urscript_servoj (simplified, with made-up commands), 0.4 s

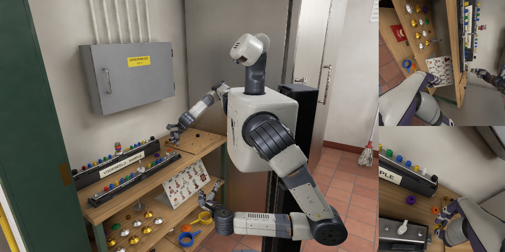R joints 86 94 -114 135 -152 87 -65, 363 -473 90, 6 -11 -99, 47 -88 12, 7, tips 15 33 124, 24 55 126, 6 56 125, -10 43 56, -22 42 51. L joints -36 7 -14 122 77 -64 45, 215 -46 53, -29 -92 26, -64 38 66, 96, tips 15 12 123, 21 -106 124, 4 -106 125, -13 -107 122, -28 -104 102. Torso joints 691. Base. Camera 330 808 662, -4 -94 -34, -100 6 -4
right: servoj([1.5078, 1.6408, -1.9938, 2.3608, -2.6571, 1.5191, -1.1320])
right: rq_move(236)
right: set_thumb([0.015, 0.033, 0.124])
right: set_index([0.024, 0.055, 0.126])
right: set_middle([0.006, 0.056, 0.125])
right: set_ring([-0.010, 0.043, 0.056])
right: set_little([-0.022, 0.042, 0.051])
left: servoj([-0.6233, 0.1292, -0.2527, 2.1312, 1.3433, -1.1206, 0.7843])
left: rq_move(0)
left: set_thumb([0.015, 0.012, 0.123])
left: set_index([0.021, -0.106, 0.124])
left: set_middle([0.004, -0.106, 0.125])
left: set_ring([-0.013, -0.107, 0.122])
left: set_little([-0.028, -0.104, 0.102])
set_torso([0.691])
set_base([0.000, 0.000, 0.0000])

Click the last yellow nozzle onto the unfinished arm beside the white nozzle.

right: servoj([1.4804, 1.3907, -1.9657, 2.3246, -2.6472, 1.5496, -1.1077])
right: rq_move(255)
right: set_thumb([0.016, 0.045, 0.120])
right: set_index([0.022, 0.047, 0.123])
right: set_middle([0.006, 0.050, 0.122])
right: set_little([-0.021, 0.042, 0.051])
left: servoj([-0.6244, 0.1294, -0.2532, 2.1322, 1.3422, -1.1203, 0.7841])
set_base([0.000, 0.000, 0.0001])
